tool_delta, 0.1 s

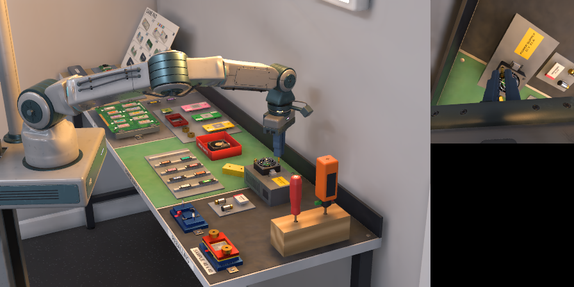R 157 822 1770, -1 100 1, -52 0 -86, 8. Base. Camera 943, -1 41 91, 100 3 0

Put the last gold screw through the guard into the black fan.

R500500501500500500497
